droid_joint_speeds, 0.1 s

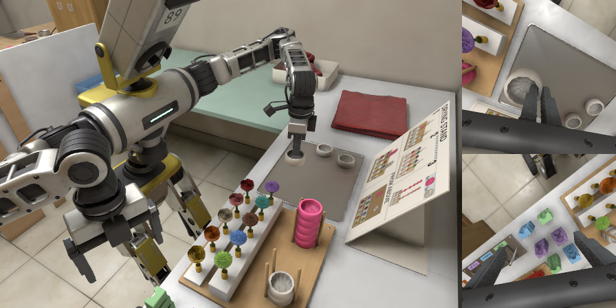R joints 123 75 -96 126 -67 105 -108, 309 -290 1048, 0 0 -100, 30 95 0, 110. L joints 115 64 -109 121 -80 87 -105, 368 258 957, 0 1 -100, -33 94 1, 8. Torso joints 368. Base. Camera 655 -426 1489, -49 63 -60, 81 59 -4

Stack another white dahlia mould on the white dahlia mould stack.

[0.01, -0.01, 0.01, -0.01, 0.01, 0.01, 0.00, 0.00, 0.07, -0.81, 0.09, -0.43, 0.29, -0.05, 0.16, 0.95, -0.005, 0.000, 0.000, 0.00]
